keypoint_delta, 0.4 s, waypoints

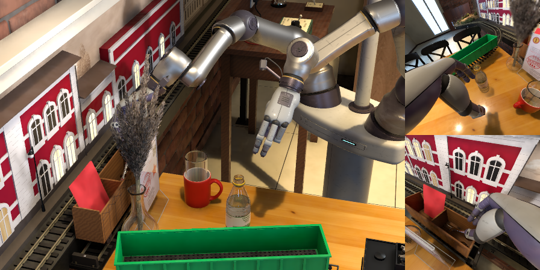R -220 892 1517, -6 89 -45, -100 -3 7, 19, tips 17 34 137, 24 70 138, 6 70 138, -11 31 88. L 147 831 1385, -28 96 6, 23 1 97, 76, tips 16 -5 137, 27 -98 138, 5 -98 138, -11 -31 88. Camera 1834, -1 51 86, 100 1 0

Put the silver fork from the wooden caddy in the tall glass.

R500500500500499500500499500t500500500i500500500m500500500r500500499 L541488480504499505502501496t500501500i500500500m500500500r500500500
